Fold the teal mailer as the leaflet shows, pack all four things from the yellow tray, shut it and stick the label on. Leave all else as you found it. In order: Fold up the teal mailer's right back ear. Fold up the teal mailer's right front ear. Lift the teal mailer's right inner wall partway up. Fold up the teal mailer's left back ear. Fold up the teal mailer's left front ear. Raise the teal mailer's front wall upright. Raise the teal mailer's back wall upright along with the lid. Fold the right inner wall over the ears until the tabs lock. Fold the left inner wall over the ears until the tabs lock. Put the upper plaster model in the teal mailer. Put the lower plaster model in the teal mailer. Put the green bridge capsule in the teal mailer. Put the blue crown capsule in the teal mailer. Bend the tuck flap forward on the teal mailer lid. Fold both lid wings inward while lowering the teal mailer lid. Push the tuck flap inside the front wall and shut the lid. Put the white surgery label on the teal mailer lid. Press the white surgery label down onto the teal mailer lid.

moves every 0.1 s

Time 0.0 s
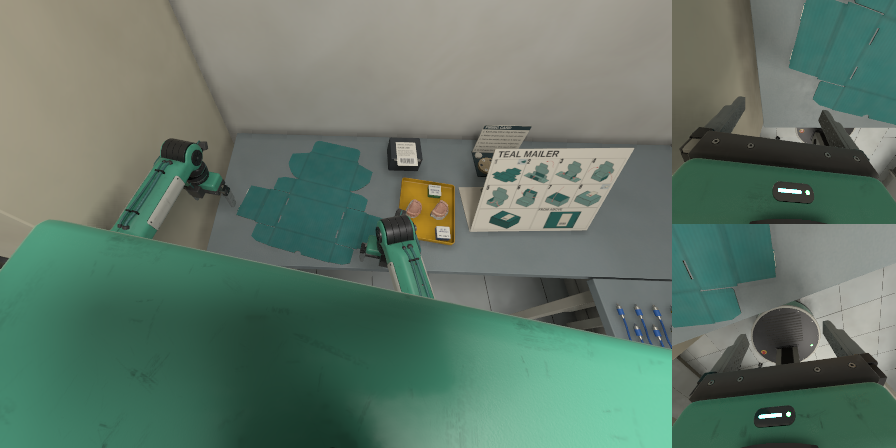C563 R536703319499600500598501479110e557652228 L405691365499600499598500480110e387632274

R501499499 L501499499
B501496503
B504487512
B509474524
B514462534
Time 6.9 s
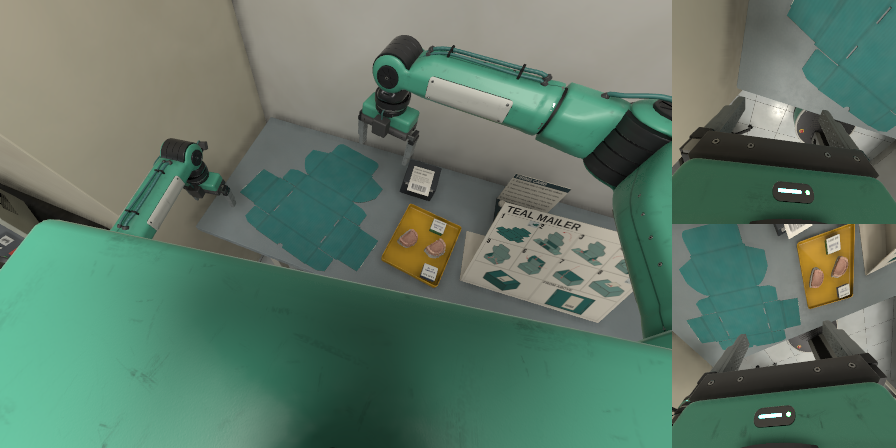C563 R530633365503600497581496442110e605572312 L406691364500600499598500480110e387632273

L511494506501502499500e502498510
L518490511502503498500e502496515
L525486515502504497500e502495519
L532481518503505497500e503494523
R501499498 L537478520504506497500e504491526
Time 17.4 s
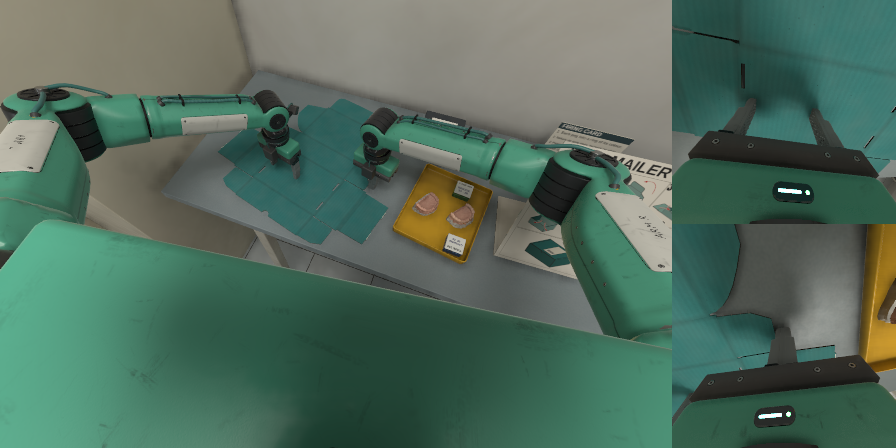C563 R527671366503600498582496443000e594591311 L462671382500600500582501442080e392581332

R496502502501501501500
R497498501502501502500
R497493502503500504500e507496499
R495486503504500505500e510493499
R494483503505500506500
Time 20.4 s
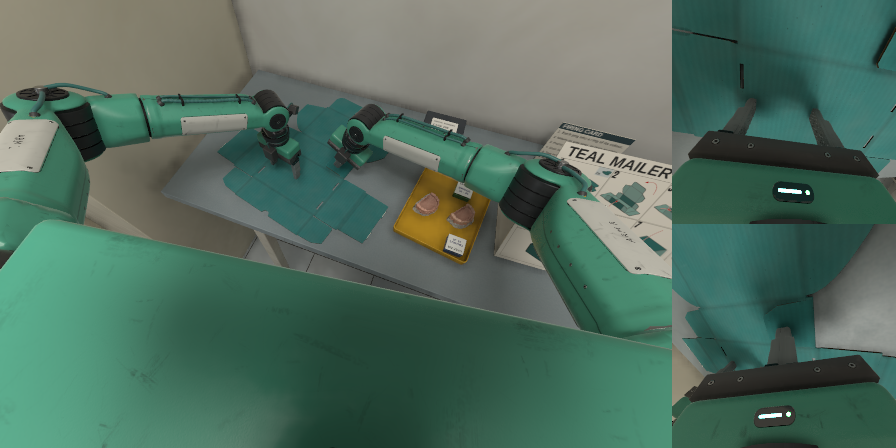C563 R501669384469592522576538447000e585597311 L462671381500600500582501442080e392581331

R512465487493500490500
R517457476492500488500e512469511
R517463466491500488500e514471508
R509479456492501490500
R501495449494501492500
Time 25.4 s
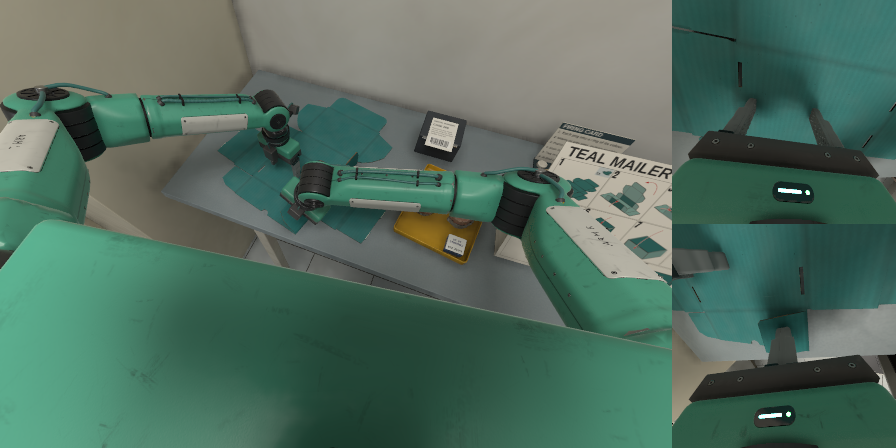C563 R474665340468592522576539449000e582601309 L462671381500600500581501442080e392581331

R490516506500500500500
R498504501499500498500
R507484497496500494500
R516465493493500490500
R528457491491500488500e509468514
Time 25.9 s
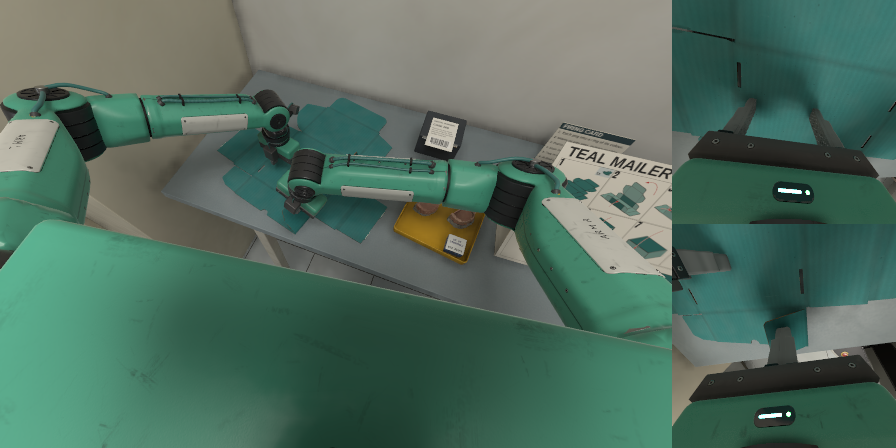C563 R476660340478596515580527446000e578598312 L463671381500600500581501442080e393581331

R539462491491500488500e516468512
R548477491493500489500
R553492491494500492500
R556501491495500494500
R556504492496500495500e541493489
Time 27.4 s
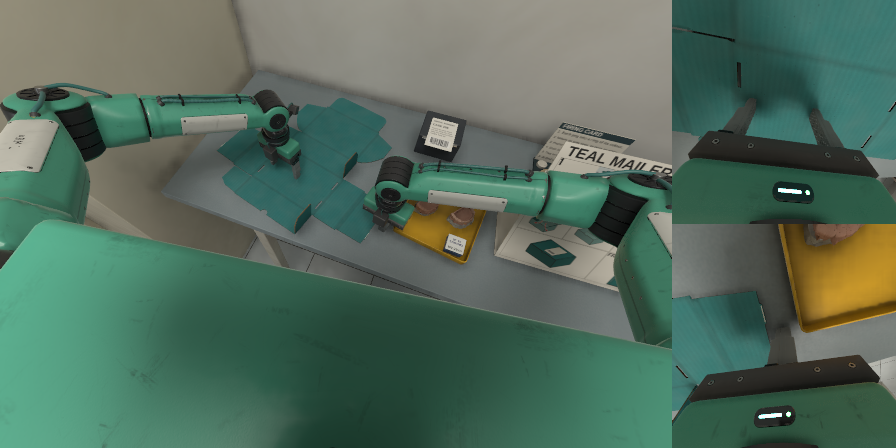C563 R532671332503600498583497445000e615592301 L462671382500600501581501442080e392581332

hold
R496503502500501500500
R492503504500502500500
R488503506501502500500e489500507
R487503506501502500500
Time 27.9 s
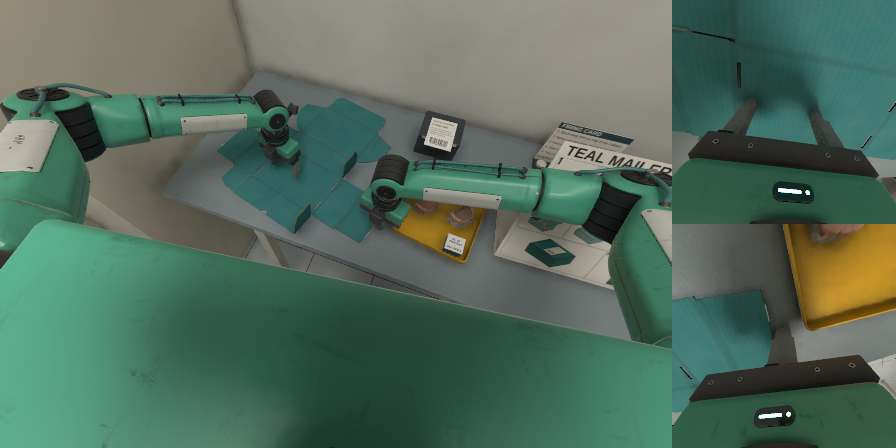C563 R530671333503600498582496443000e612592302 L462671382500600500582501442080e392581332

hold
R494502502
R495499501502501503500
R495494501503501504500
R495487502503500505500
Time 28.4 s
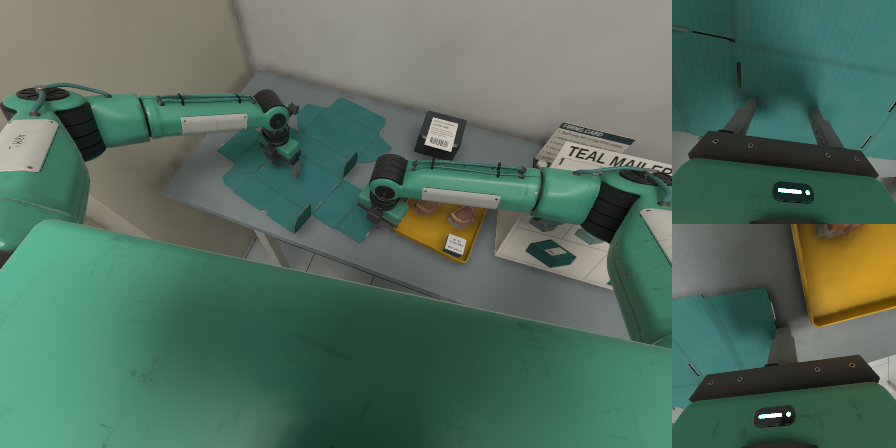C563 R529670333501600500581499442000e612592302 L462671381499600500581501442080e392581331

R494481503503499505500
R492480505504500505500
R490481506504500505500
R488482508504500505500
R489485507503500505500
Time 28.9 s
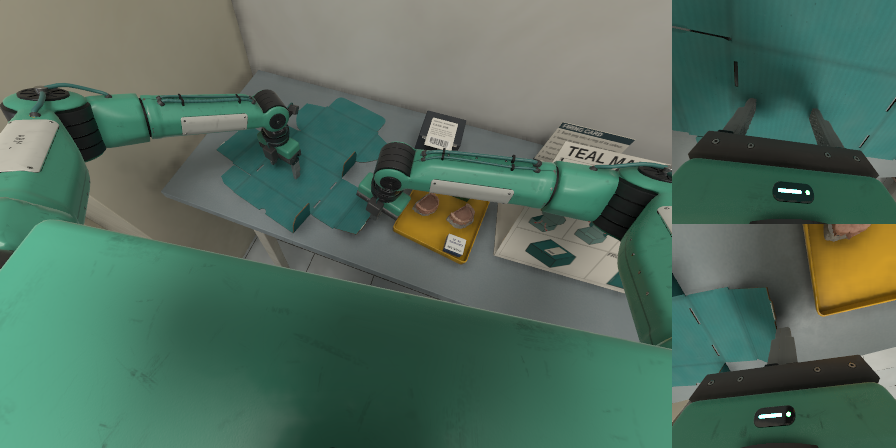C563 R525661336493600505581508442000e615589302 L462671382500600500581501442080e392581332

R502499498502500503500
R514513490
R514525490e511509488
R507530494e502511493
R499520500
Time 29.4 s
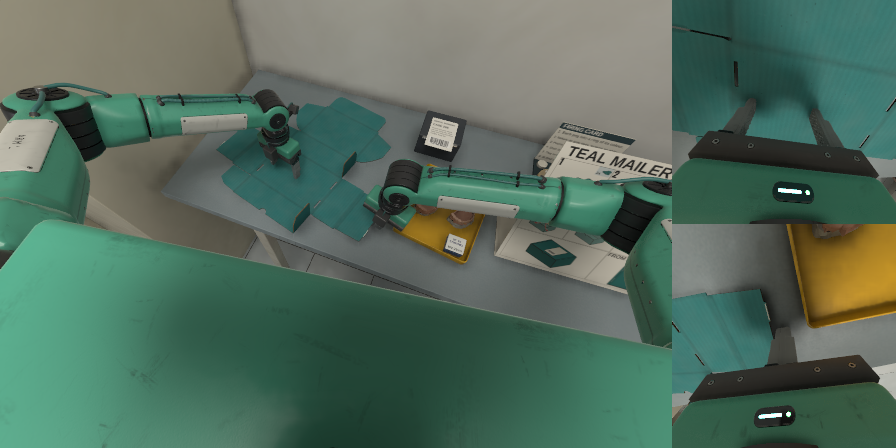C563 R529671333491599506581511442000e619592297 L462671381500600500581501442080e392581331

R494506503501500501500
R494495504505500506500
R496491503509500512500
R497487503511500515500
R495486504511500516500
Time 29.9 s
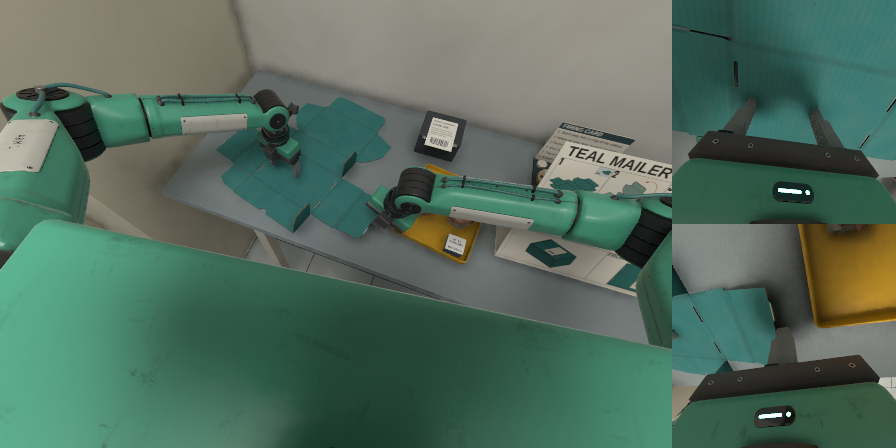C563 R527667335475595519577532445000e624594292 L462671382500600500581501442080e392581331

R493488505511500515500
R491490506511500515500e515506480
R489494507511500515500
R488497508510500514500
R487498509508500510500
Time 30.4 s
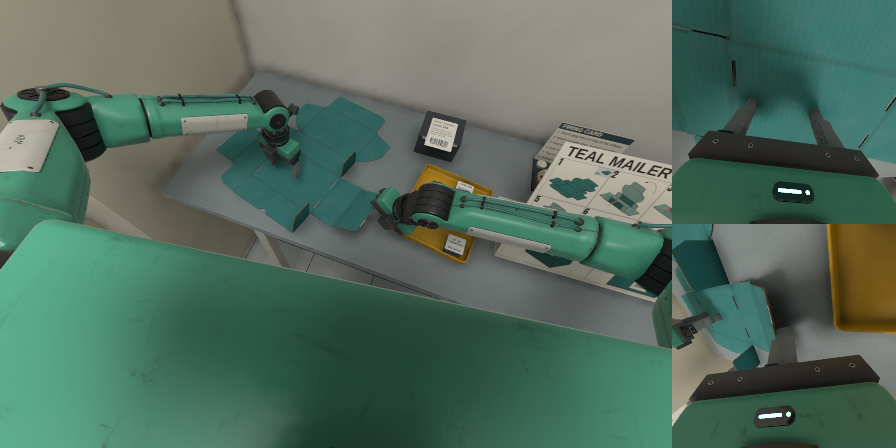C563 R522663338451580535565560453000e631599281 L462671381499600500582501442080e392581332

R486495510505500507500
R485484510
R485473510499500499500e491488520
R482468513497500495500e484482531
R477468516495500493500e476479538
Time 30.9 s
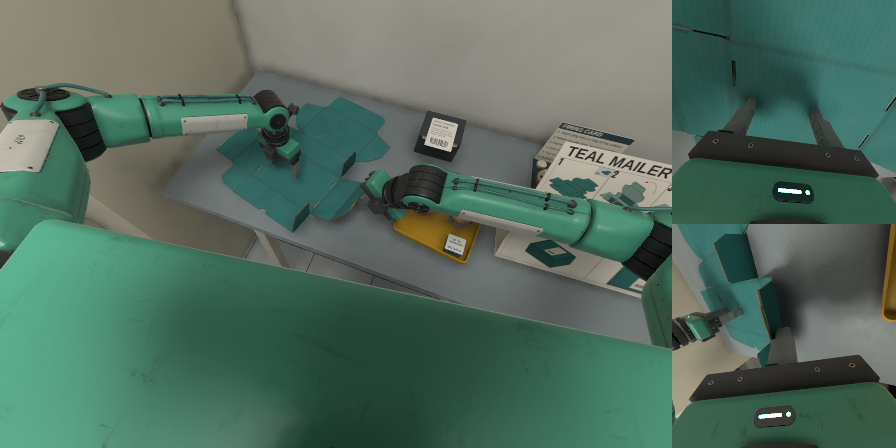C563 R514652344451580535565560454000e627597287 L462671382500600500582501442080e392581332

R472471520493500491500
R469476522492500489500
R467483523491500487500
R467489523491500488500
R467496523495500492500e452487528
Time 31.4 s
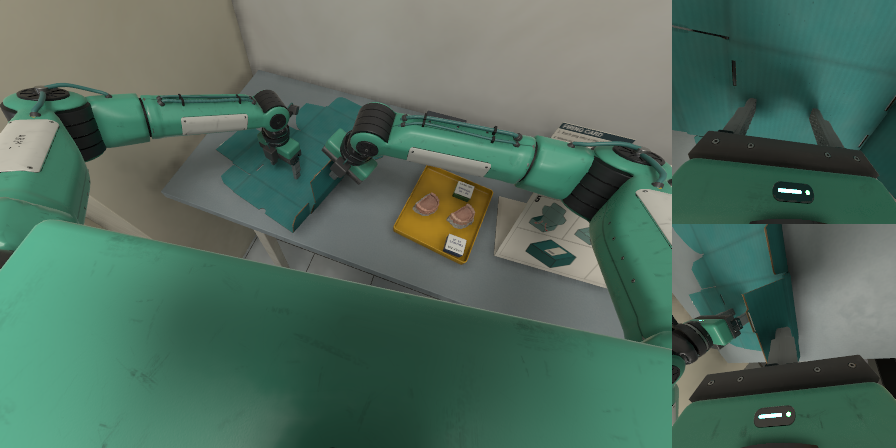C563 R497642356468592522575539446000e605587308 L462671381500600500582501442080e392581331

R470503521e461495518
R475509518
R479512515
R487508509
R496503503
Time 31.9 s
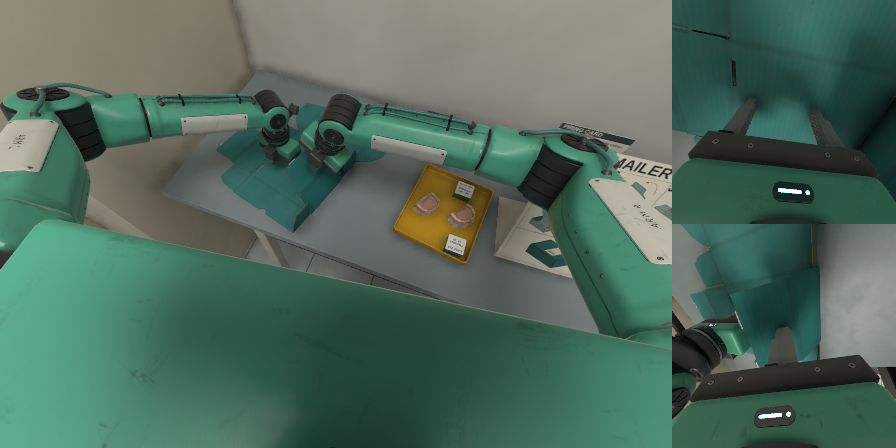C563 R486646363470593522576538446000e589587314 L463671381500600500582501442080e392581331

R501500500500500500500
hold
hold
R508489494497500496500
R516479488494500492500
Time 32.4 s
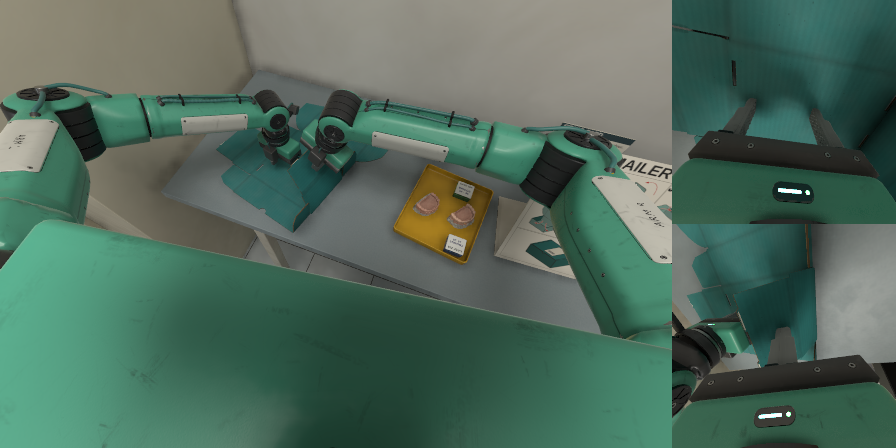C563 R489643362473594520577533445000e589586315 L462671381500600500582501442080e392581331

R519472487493500490500
R518472488492500489500e497474509 L500504498499500500460
R515470489491500488500e492472510 L499489503499500500460
R510471491491500488540e486474510 L498473509500500500460
R493483504493500490540 L496470525501500500460
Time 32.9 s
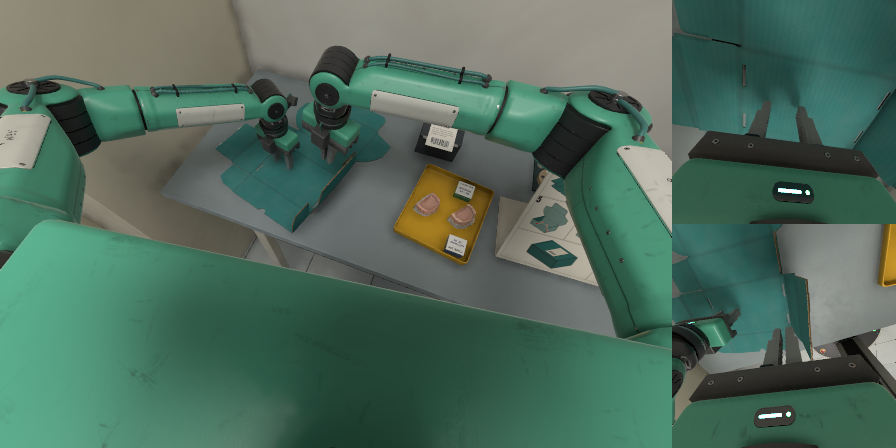C563 R495629356493600505581509442017e587572318 L462664384499600500581500442028e392579331

R474498517496500494540 L494481536501500501462e515491511
R466513523497500496540 L494490544e523495514
R469523522498500497534 L494494546501499501500e526497514
R479535515499500498500 L495504540
R489543508500500499500 L496511532502500502500
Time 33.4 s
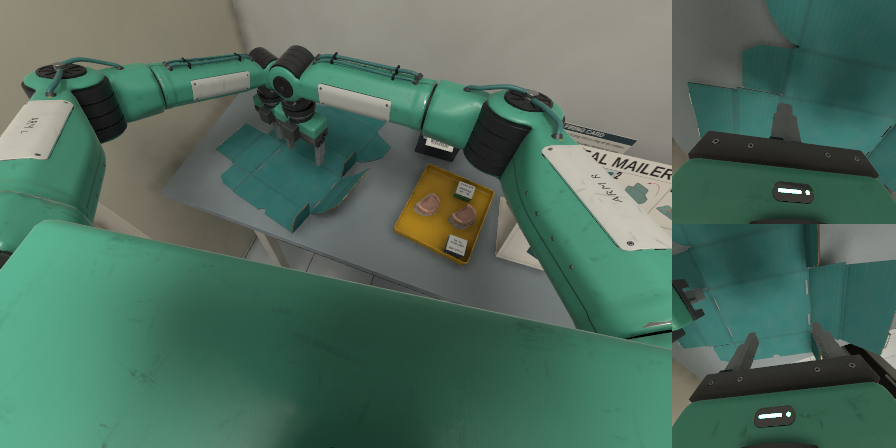C563 R481641367500600500582500442080e564574320 L458662406498600500582502443000e402576337

R497548502 L498509517
R500549499e487524492
R501547499e487522492
R501545499e485521492
R501538499e487520491
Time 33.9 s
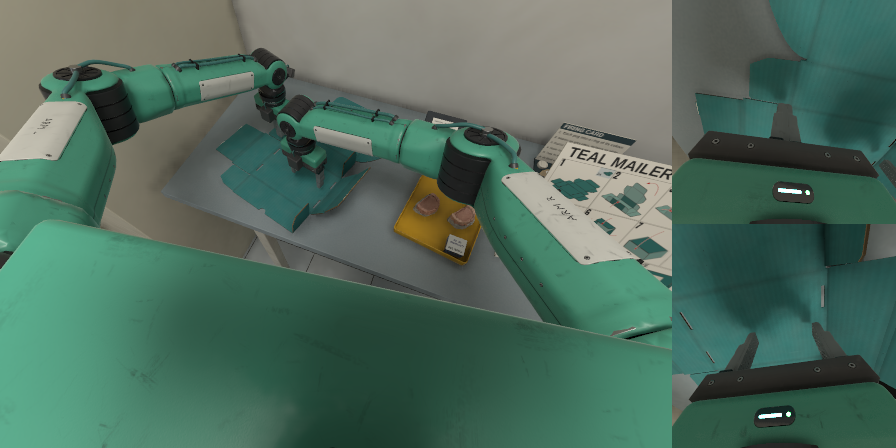C563 R480666367500600500582500442080e556586316 L458664409497600502582503443000e406578338

R501528499 L501500499
R501515499
R502506496
R509506488
R517506478
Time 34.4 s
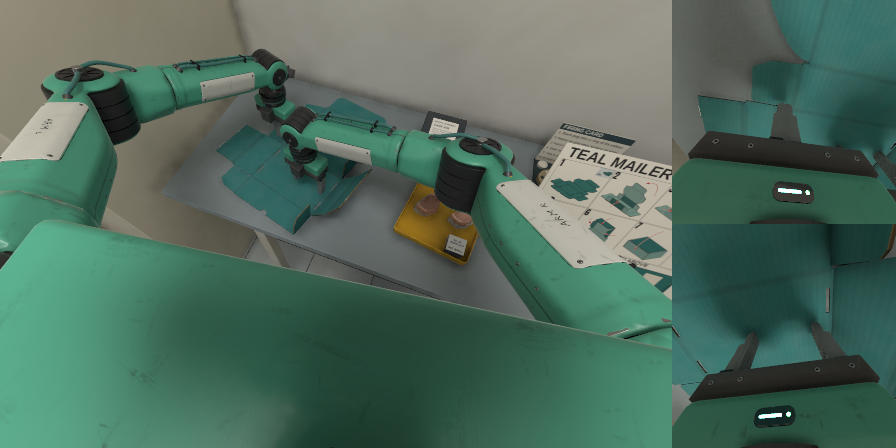C563 R482671365500600501582500442080e556590315 L458665409497600502582503443000e407578338

R522506472
R523506470
R523507470e533505497
R522507471e530503497
R522507470 L500499499
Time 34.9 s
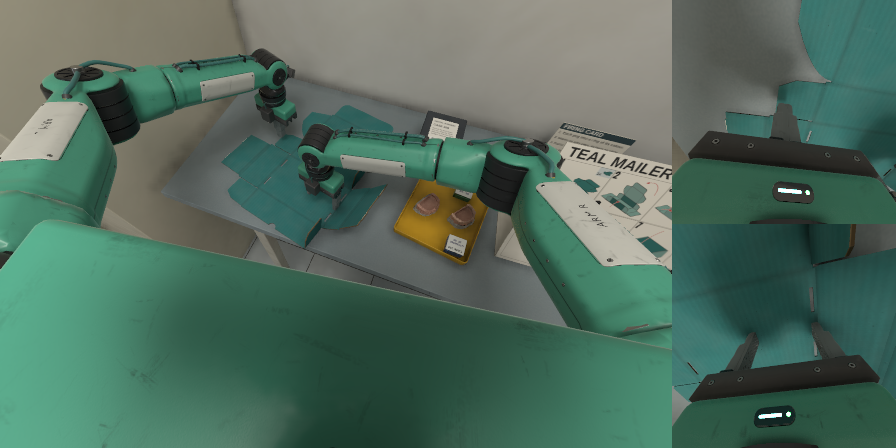C563 R492670352500600501582500442079e573591315 L458664410497600502582503443000e406578338

R521507472
R500499500500500500500
hold
hold
hold
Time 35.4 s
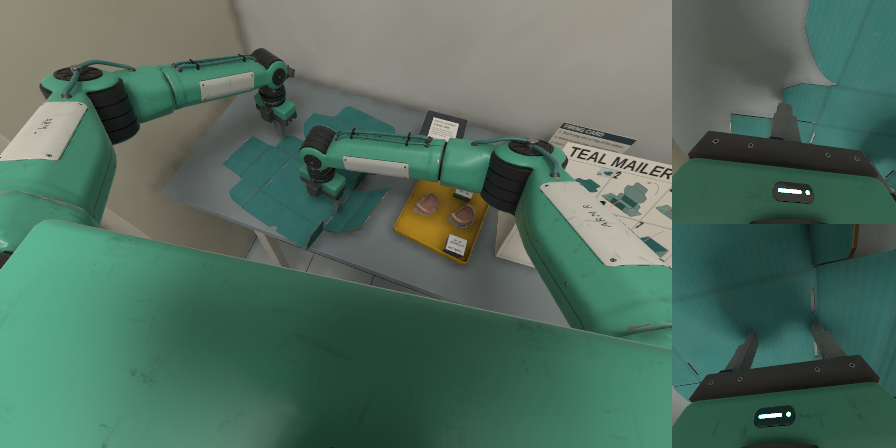C563 R493670352500600500582500442080e575591314 L457664409497600502582503443000e406578338

hold
R501502499 L490507504
R501504499 L480516508500499500500
R501505499 L484520506
L494517503501499500500
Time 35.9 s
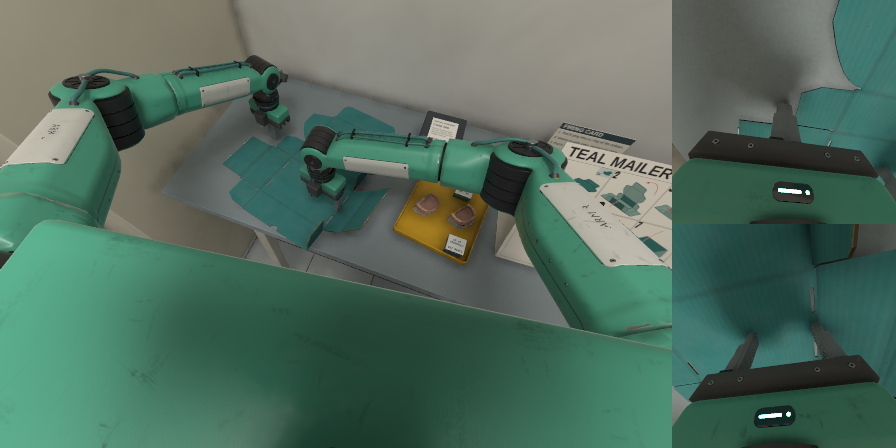C563 R493670352500600500582500442080e575591315 L452671412497600501582503444000e406581338

L500511500
hold
hold
L504504497
L506503495
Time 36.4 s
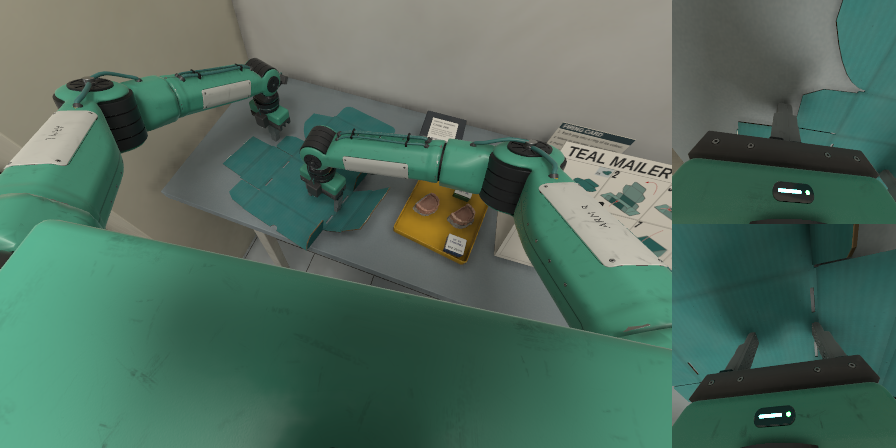C563 R492670352500600500582500442080e575591315 L452671413497600502583504444000e407582338

L509502493500499500500
L511502491
L509502493
L506501496
L505497497498500497500
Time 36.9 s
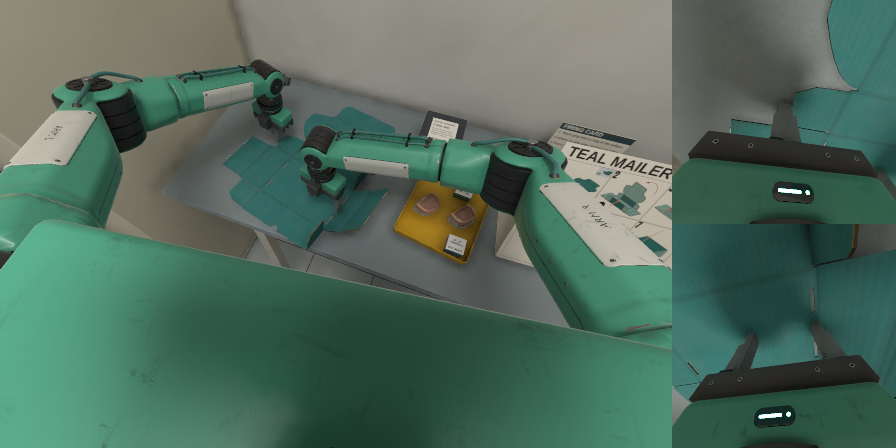C563 R493670352500600500582500442080e575591315 L454671410497600502583504445000e407582338

L504492497497500496500
L504486497497500495500
L506483496497500494500
L508482495496500493500
L508484494496500494500e499496501
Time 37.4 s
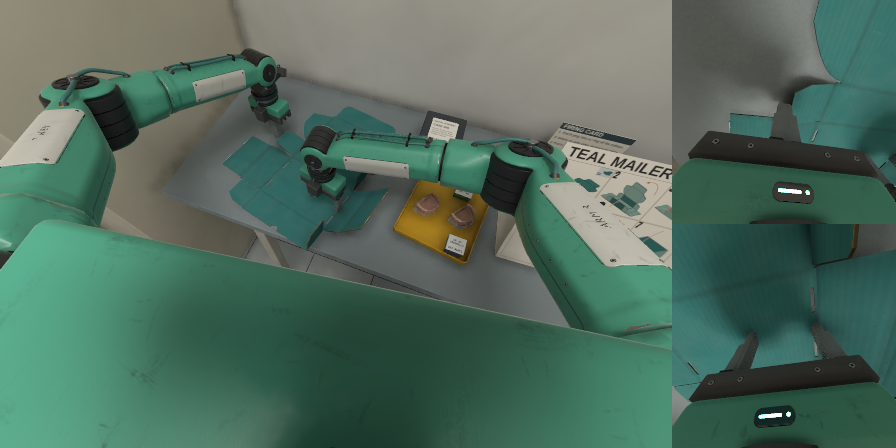C563 R493670352500600500582500442080e575591315 L455664409506600496583492445000e404581337

L502495499497500496500e503499501
L494508504e508504502
L492517505
L496519503
L502513498
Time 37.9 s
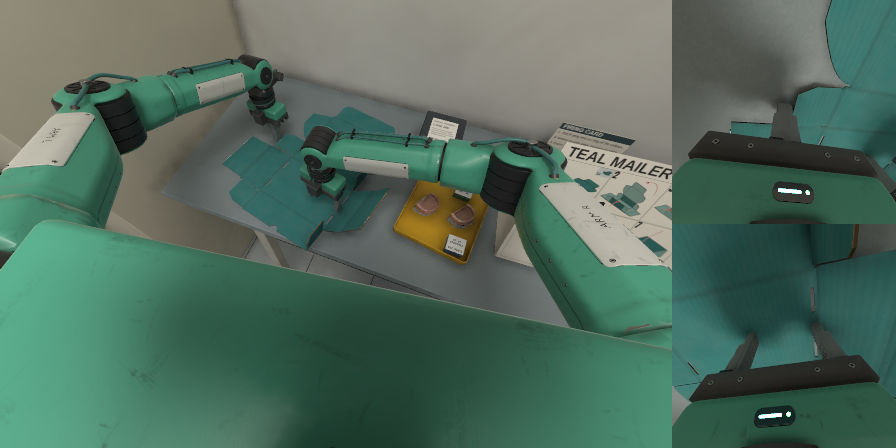C563 R492671352500600500582500442080e575591315 L453671411509599494583489445000e406583337

L505503496500500499500
L506495496496500494500
L504491497492500488500
L505488496490500485500
L506487495490500485500
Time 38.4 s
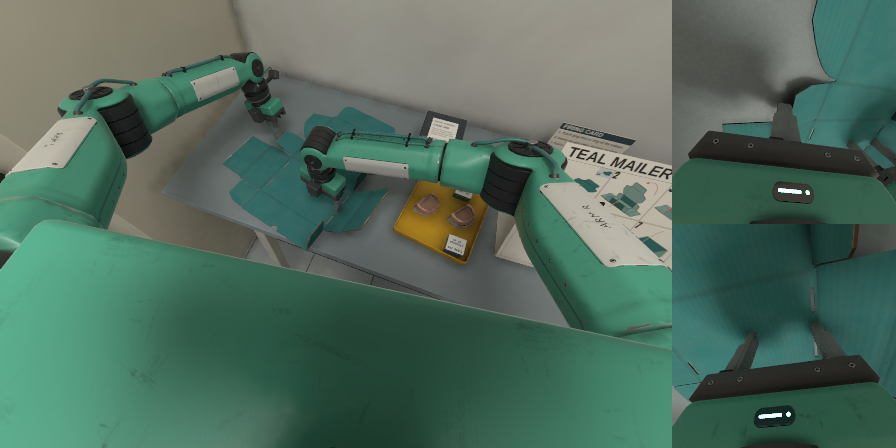C563 R493671352500600500582500442080e575591315 L456667409526595483579469448000e407585337

L508488494493500490500
L509490493497500495500
L514490490
L518491487
L524492484e497496501
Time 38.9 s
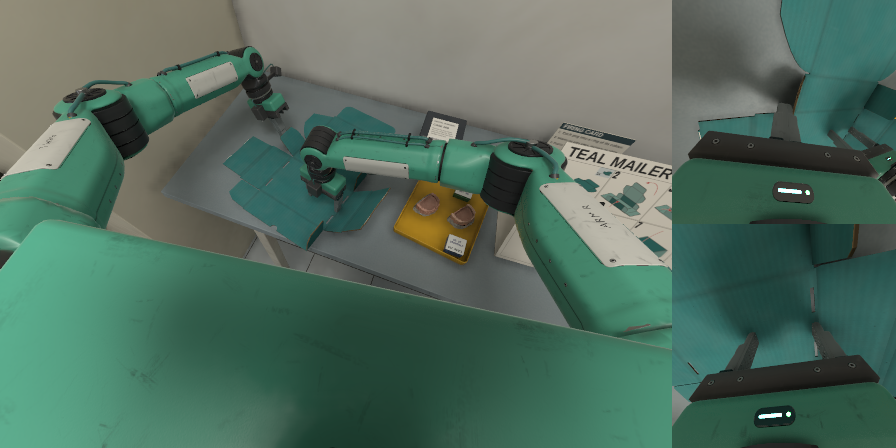C563 R493671352500600500582500442080e575591315 L462662405533592479577461449000e405586336

L528495481
L532500478
L534508476
L529517479
L522521485
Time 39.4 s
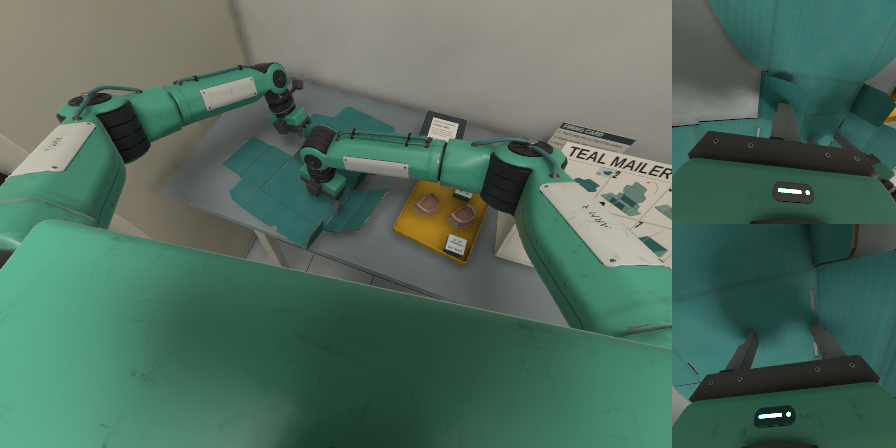C563 R492670352500600500582500442080e575591315 L478666394532592479577461449000e406587336

L512516492500500501500
L503504497501500502500
L494483502504500506500
L485464505507500510500e486472505
L473456507509500512500e479466503
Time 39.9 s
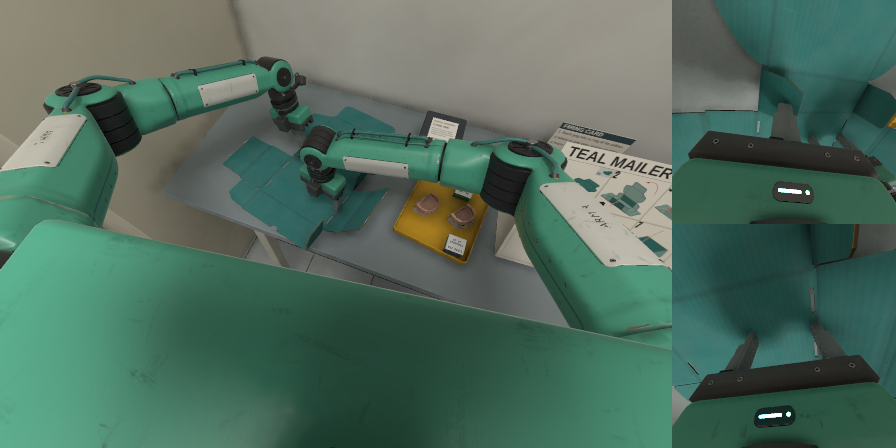C563 R492670352500600500582500442080e575591315 L477662395524596484580471447000e404583336

L463464502508500513500e475471497
L456480492507500511500e469479490
L454495482505500508500
L453504476503500506500
L455507474503500505500
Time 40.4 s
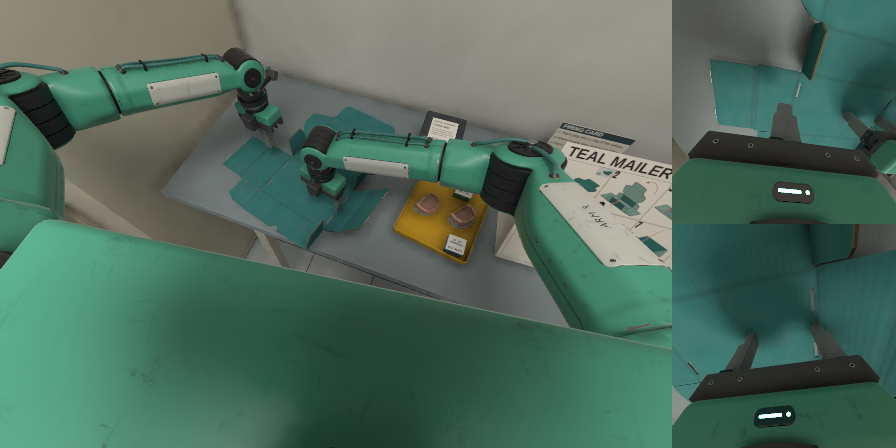C563 R493670352500600500582500442080e575591315 L452653388506600496583493445000e386573329

L456509474503500504500
L455510474502500504500
L456510474502500505500
L458512473503500505500
L465521474
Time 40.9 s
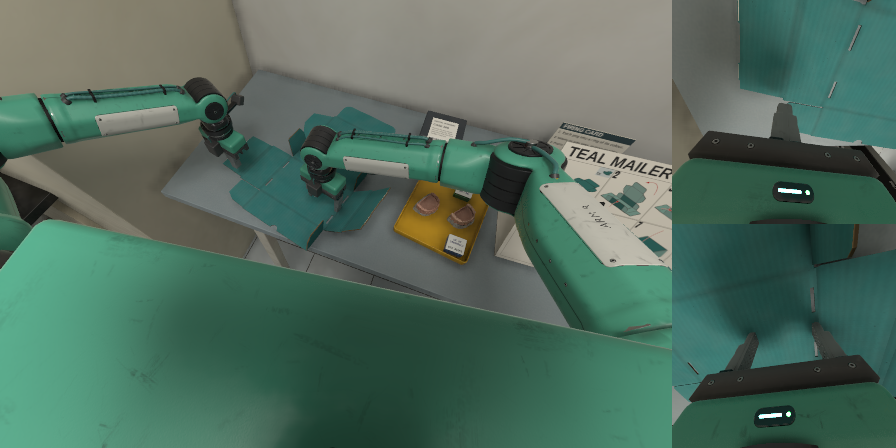C563 R493670352500600500582500442080e575591315 L428660374498600502584503445000e368571314

L474530478501500501500e488502485
L486531486
L495525494
L500514498
hold
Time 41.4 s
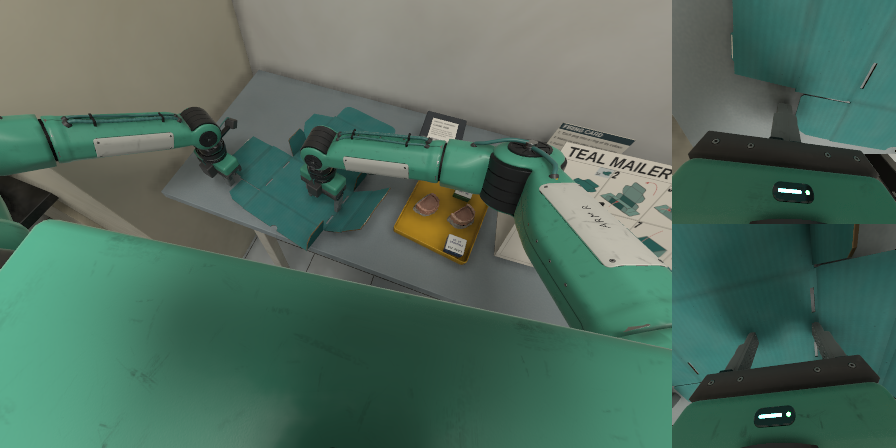C563 R493671352500600500582500442080e575591315 L423672369497600502583503445000e365573310

hold
L506502497500502500500
L511502495
L512502495500502500500
L508501497
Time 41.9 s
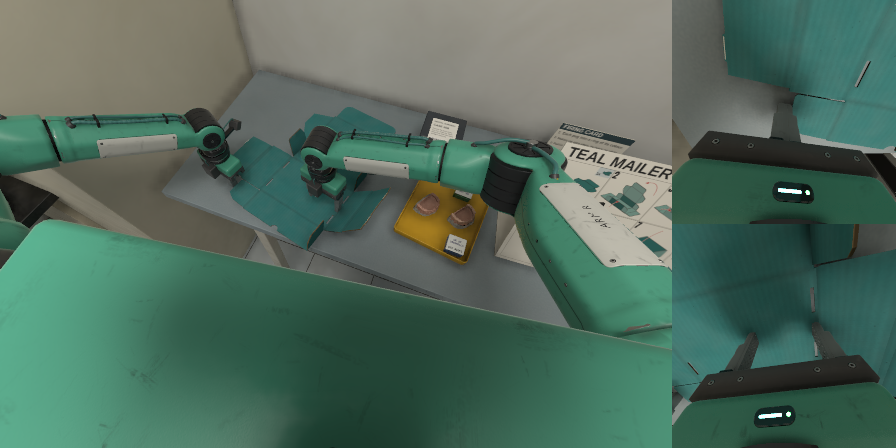C563 R493671352500600500582500442080e575591315 L425672368496600503582505443000e366574311

L505497498498500498500
L504492498497500496500
L505486498497500494500
L507483497496500494500
L509482495496500494500
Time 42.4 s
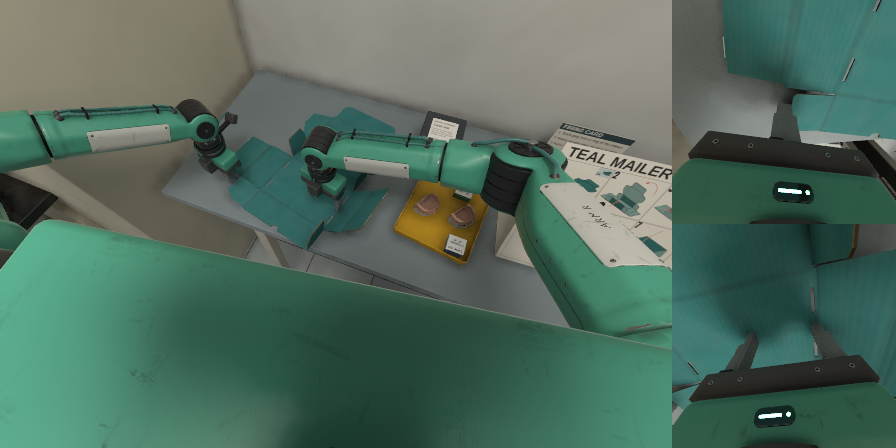C563 R493671352500600500582500442080e575591315 L426666367503600497582496443000e365572310

L509485495496500494500
L502495500
L495508505
L493517506500500499500
L496520503500500499500
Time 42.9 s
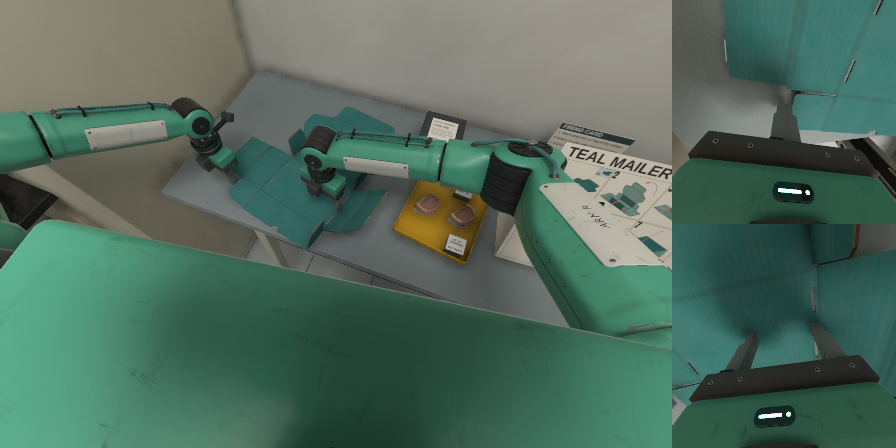C563 R493671352500600500582500442080e575591315 L424669368508599494582490443000e365573309

L502512498
L506503496499500499500
L506495496495500494500
L504491497492500488500e499498500
L505488496490500485500
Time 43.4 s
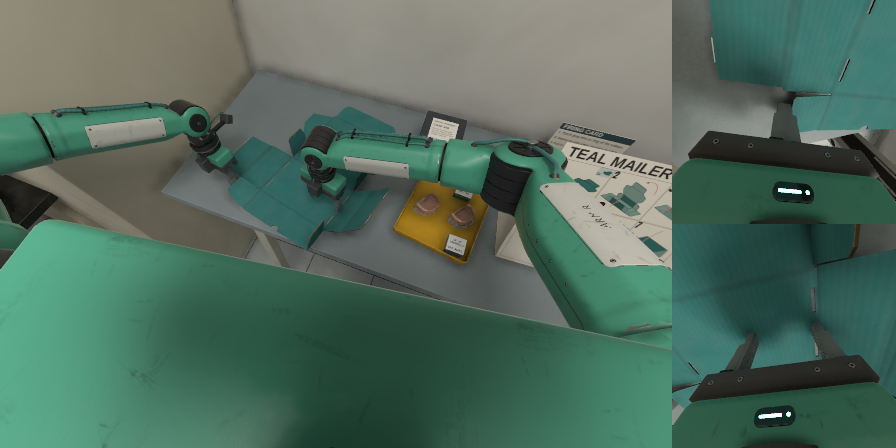C563 R493670352500600500582500442080e575591315 L426669367520597486580475445000e365574309

L506487495490500486500
L507488495493500490500
L509490494497500495500
L514490490
L519491486
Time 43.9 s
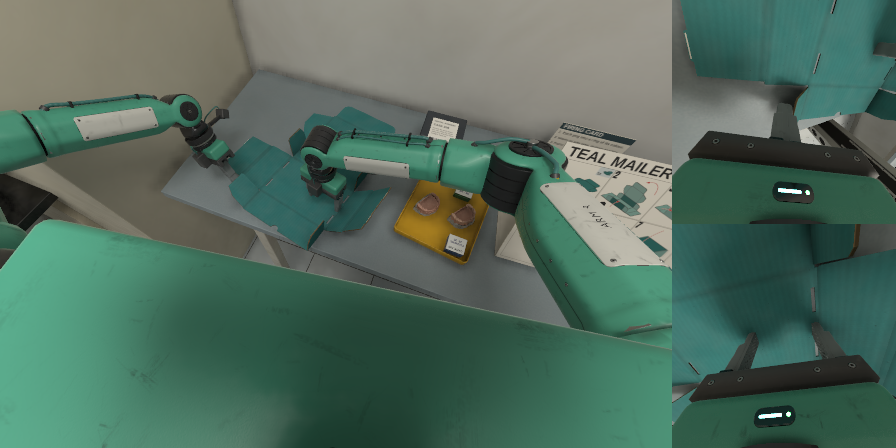C563 R493670352500600500582500442080e575591315 L431663364532592478576461448000e364573308

L523492483
L528495480
L532501477
L534507476e508506508
L529516479e510509509
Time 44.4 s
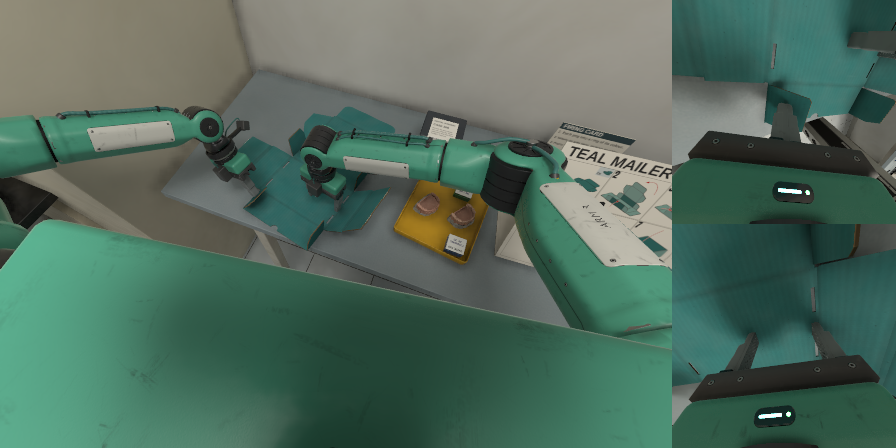C563 R493670352500600500582500442080e575591315 L447664353532592478576462447000e365574309

L521521486e511511509
L511516491
L503503497501500502500
L495483502505500508500
L488464506509500513500
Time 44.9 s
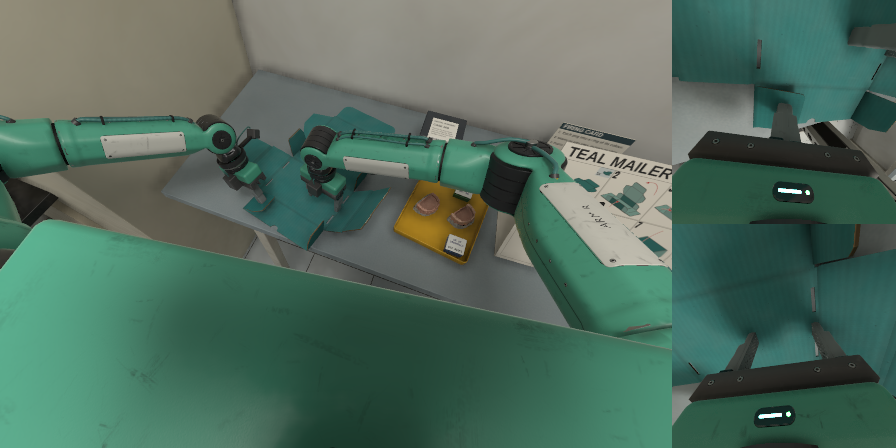C563 R493671352500600500582500442080e575591315 L449664351525595483579470446000e367576311

L482456510512500514500
L480462509513500512540
L484476507515499506500
L490490504517499500500
L494497503519499496500
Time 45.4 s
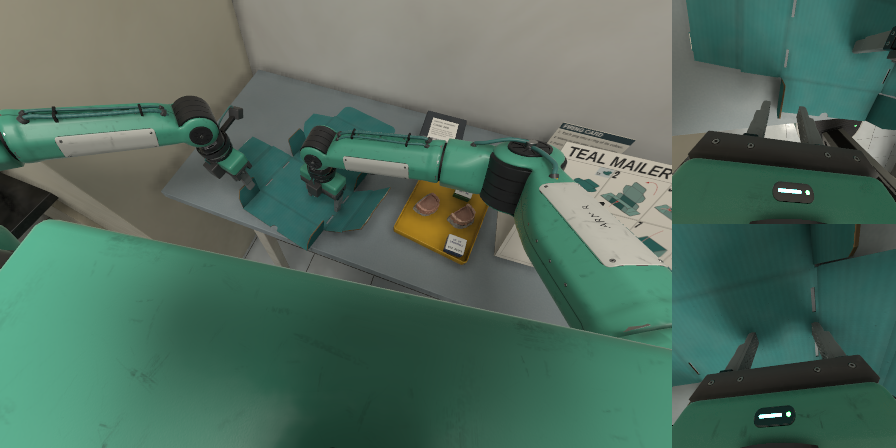C563 R493671352500600500582500442080e575591315 L441651355513599511582496443040e360567305

L496500502519499493500
L499504502518499491500
L500508501516499490500
L502511501516500490500
L502512501516500489500
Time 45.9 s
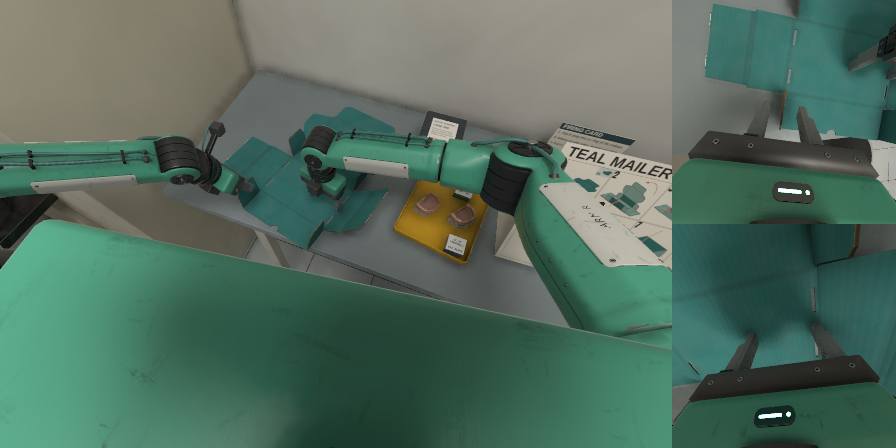C563 R493671352500600500582500442080e575591315 L440655357528587541582500443040e353567293

L502511500516500489500
L501511500516500489500
L502510500515500489500
L502510500514500490500
L501506500510500493500
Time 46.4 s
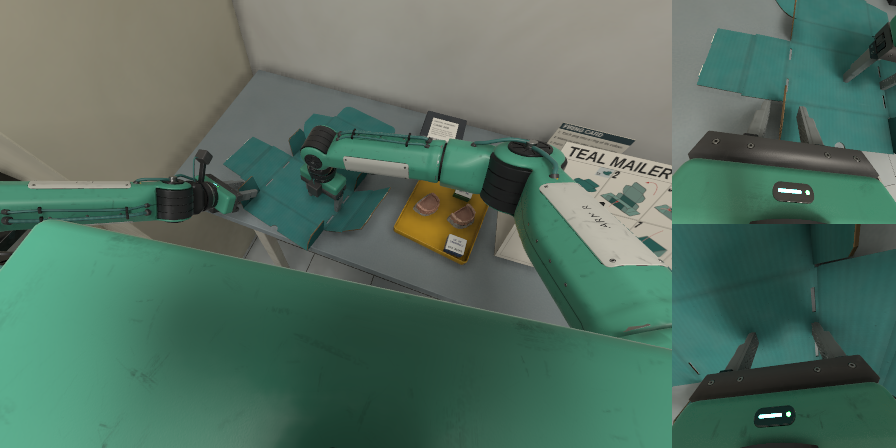C563 R493671352500600500582500442080e575591315 L441661357543566561582500443040e351572286

L501502499
hold
hold
L501499500501500500460
hold
